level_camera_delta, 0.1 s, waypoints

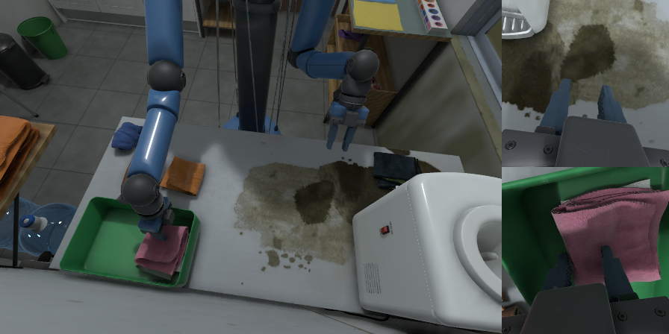R -248 719 153, -3 98 -19, -15 -19 -97, 40. L 276 588 380, -8 85 -53, -99 0 15, 36. Base. Camera 1540, 2 89 46, 100 -2 0

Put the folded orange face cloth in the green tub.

R501469504499500500500 L500499500501500500500 B500500500
